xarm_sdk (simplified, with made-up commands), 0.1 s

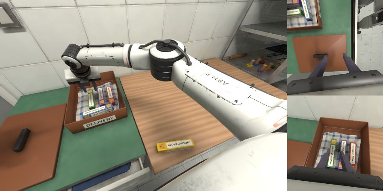R 674 43 112, 46 7 -88, -3 -99 -9, 41. L 437 332 181, 0 0 -100, -100 -1 0, 66. Base. Head -25 44. Camera 144 -34 495, 65 -30 -69, -42 -91 0
right.set_servo_cartesian([674.3, 43.4, 112.3, -173.9, -27.2, -4.8])
right.set_gripper_position(270)
left.set_servo_cartesian([437.4, 332.3, 180.6, -179.9, -0.1, -89.7])
left.set_gripper_position(436)
base.move(0.0, 0.0, 0.0)
head.move(-25.0, 44.0)

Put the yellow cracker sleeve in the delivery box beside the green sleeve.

right.set_servo_cartesian([654.3, 6.7, 127.5, -174.7, -24.8, -4.5])
left.set_servo_cartesian([433.5, 316.7, 178.6, -180.3, -1.0, -90.2])
left.set_gripper_position(456)
